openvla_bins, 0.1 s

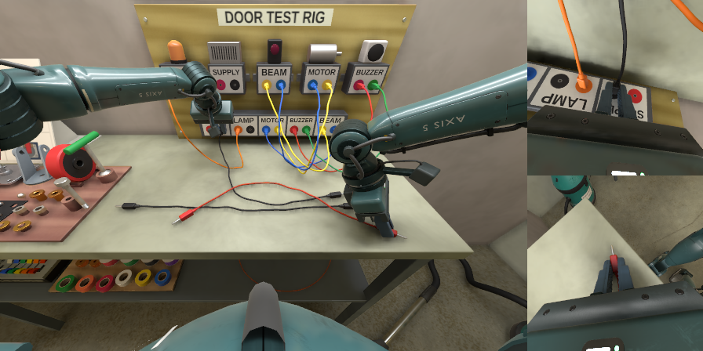R 254 108 369, 51 80 32, -48 57 -67, 11. L -143 -153 597, 0 27 96, -100 0 0, 11. Base. Head 0 40. Camera 334, 0 -77 -64

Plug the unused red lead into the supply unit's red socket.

128 128 128 128 128 128 0 128 129 125 126 127 128 0 128 128 128 128 128
